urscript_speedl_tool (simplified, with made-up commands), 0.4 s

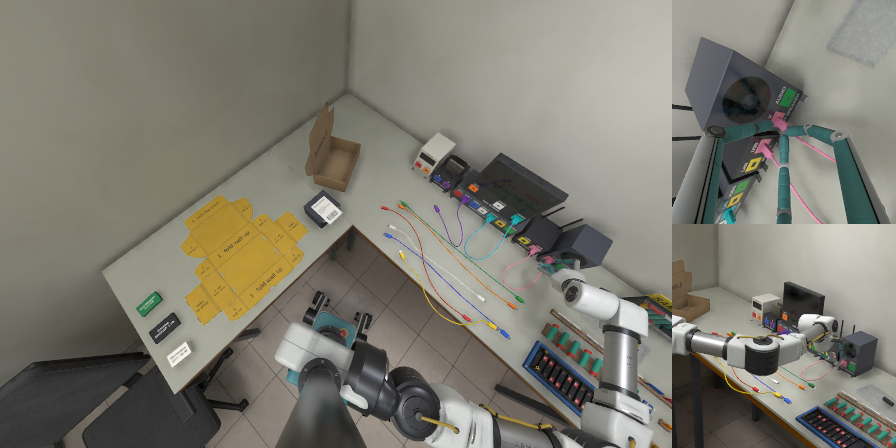R 816 862 173, 47 75 47, -56 67 -49, 15, tips 0 -25 201, 7 6 197, -6 4 196. Base. Camera 929, -1 93 38, 100 1 0

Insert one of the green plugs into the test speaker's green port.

speedl(in_tool([0.005, 0.064, -0.061, -0.21, 0.42, 0.53]), a=5)
rq_move(226)
set_thumb([0.000, 0.009, 0.002])
set_index([0.016, 0.008, 0.004])
set_middle([-0.018, 0.009, 0.006])
set_base([0.000, 0.001, -0.001])
